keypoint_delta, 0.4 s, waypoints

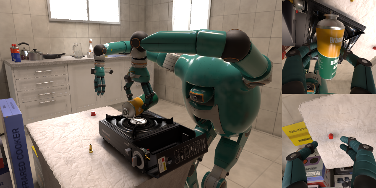R -250 300 1143, -8 100 -5, 48 0 -88, 59, tips 0 -38 146, 12 38 146, -12 37 147. L -12 243 765, -4 99 15, -81 -12 58, 56, tips 0 36 145, 12 -36 147, -12 -37 147. Camera 1190, 0 27 96, 100 0 0

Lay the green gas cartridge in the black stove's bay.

R500500500498499504503500496t500500500i500500500m500500500 L628518415473479513424501511t500463486i500530492m500530492
